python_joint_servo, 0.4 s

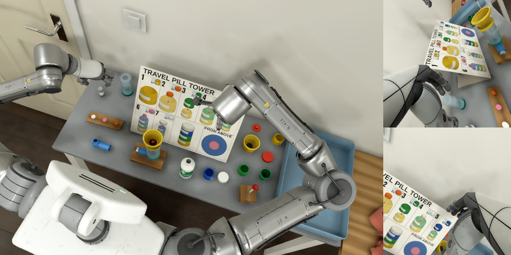R joints 82 65 -43 117 -105 100 -115, 537 -167 1195, 0 0 -100, 100 0 0, 104, tips 9 -10 133, 25 112 135, 7 113 135, -11 113 131. L joints 27 72 -10 138 78 -75 -3, 528 299 1070, 22 14 -96, -52 85 0, 56, tips 13 -16 134, 26 -87 135, 7 -87 135, -11 -43 71. Torso joints 730. Camera -1 -180 2070, 45 8 -89, 36 -93 9
right.servo_j([1.427, 1.129, -0.743, 2.036, -1.834, 1.737, -2.010])
right.gripper.move(0.104)
right.move_thumb(0.009, -0.010, 0.133)
right.move_index(0.025, 0.112, 0.135)
right.move_middle(0.007, 0.113, 0.135)
right.move_ring(-0.011, 0.113, 0.131)
left.servo_j([0.473, 1.252, -0.167, 2.404, 1.359, -1.317, -0.054])
left.gripper.move(0.056)
left.move_thumb(0.013, -0.016, 0.134)
left.move_index(0.026, -0.087, 0.135)
left.move_middle(0.007, -0.087, 0.135)
left.move_ring(-0.011, -0.043, 0.071)
torso.move(0.730)

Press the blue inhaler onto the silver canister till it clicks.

right.servo_j([1.427, 1.129, -0.743, 2.037, -1.835, 1.737, -2.010])
left.servo_j([0.292, 1.234, -0.101, 2.415, 1.623, -1.193, -0.792])
left.gripper.move(0.047)
left.move_thumb(0.013, -0.018, 0.134)
left.move_index(0.026, -0.084, 0.135)
left.move_middle(0.007, -0.085, 0.136)
